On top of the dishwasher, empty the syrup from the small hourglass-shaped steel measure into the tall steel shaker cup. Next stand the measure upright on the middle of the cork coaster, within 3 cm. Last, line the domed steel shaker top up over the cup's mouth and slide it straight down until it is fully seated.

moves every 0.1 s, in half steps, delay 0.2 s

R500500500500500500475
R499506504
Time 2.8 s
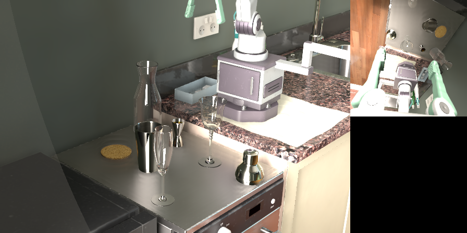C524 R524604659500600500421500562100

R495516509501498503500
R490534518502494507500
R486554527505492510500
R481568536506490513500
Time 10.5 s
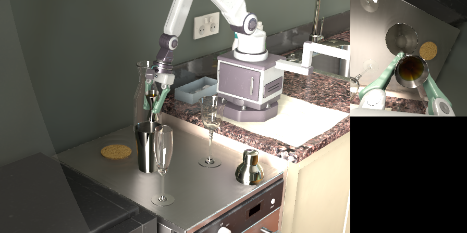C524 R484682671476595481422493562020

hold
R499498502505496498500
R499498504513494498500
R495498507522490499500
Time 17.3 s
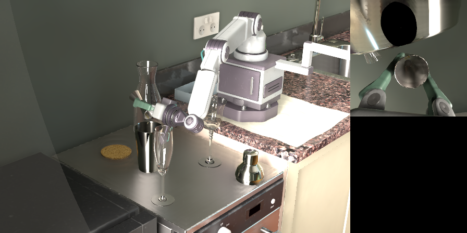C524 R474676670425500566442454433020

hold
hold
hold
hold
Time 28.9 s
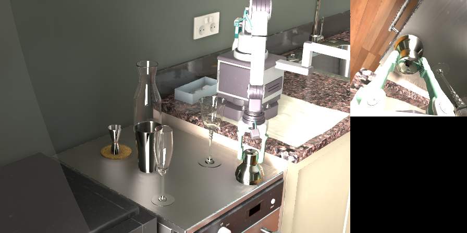C524 R564712646500600500405500531048

hold
hold
R500486500
R496472499
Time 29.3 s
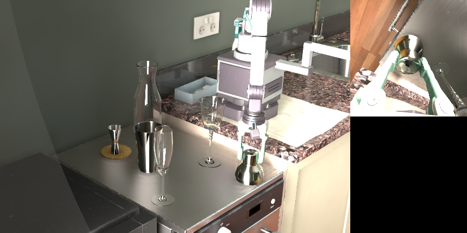C524 R564712646500600500405500531048

R479452493500502500500
R460434486
R442426484500504500500
R429428484
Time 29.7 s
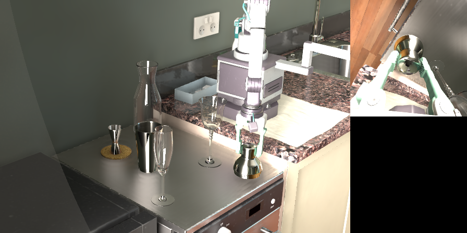C524 R559702644500600500405500532048

R421432485500502500500
R415436487
R412438492
R411442499
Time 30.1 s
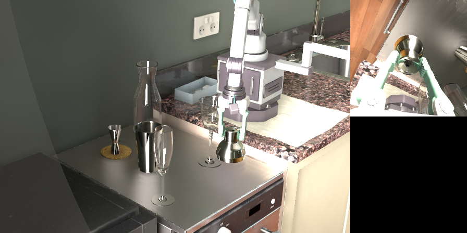C524 R542687641500600500406500534048

R411444507
R410448515
R409452523
R409456530
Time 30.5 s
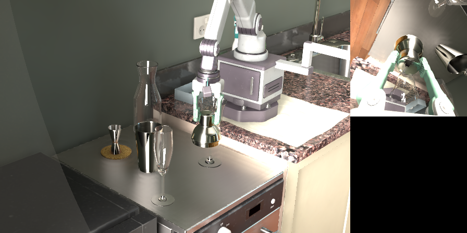C524 R522675643500600500406500534048

R408460533499498502500
R408468540
R406484543500498500500
R408498546
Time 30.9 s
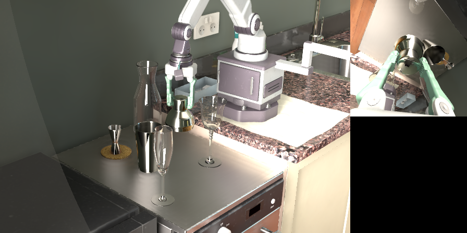C524 R502666650500600499406500533048

R420512542502498501500
R437520535
R461524520
R485522507
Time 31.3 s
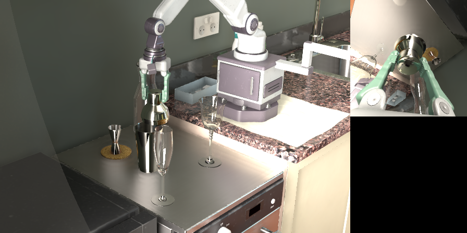C524 R486667659500600500405500532048

R497514501
hold
hold
hold
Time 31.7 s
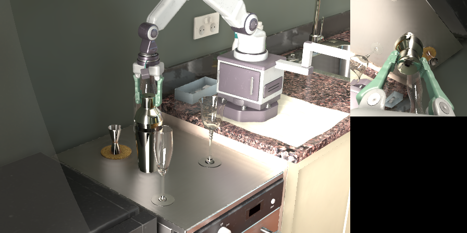C524 R482671661500600500405500532048

R500504500
R498510499
R497512501
R497510501
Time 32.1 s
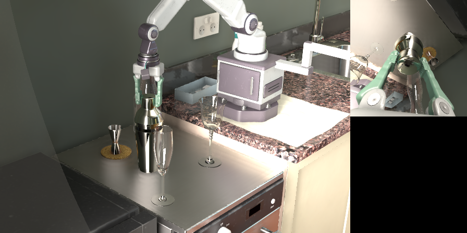C524 R483672660500600500405500532048

R500510500
R502508501
R502508501
R502506501
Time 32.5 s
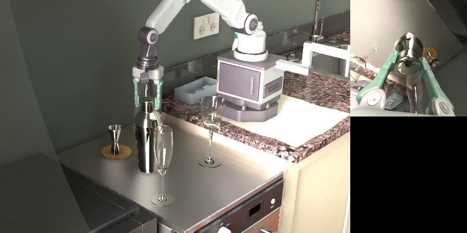C524 R482675661500600500405500532048

R500504500
hold
R500502500
hold
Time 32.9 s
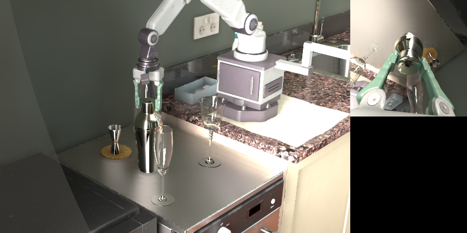C524 R482675661500600500405500532048

hold
R500506500
R502510501
R502514501
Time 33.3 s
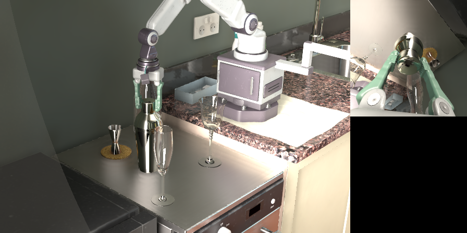C524 R482676661500600500405500532048

R502514501
R501514503
R501518503
R503524503
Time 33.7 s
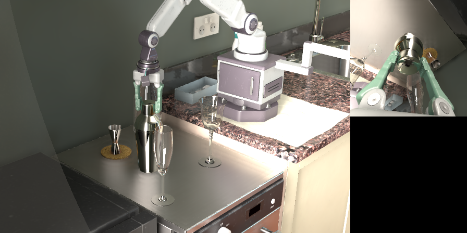C524 R482677661499600500405499532048

R503528503
hold
hold
R501522503
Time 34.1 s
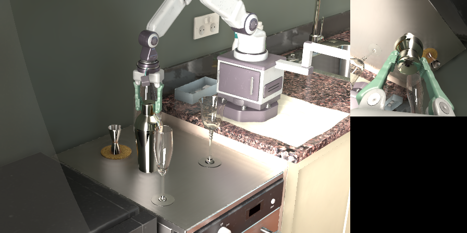C524 R482677661499600500405499532048

R502516501
R500510500
R500504500
hold
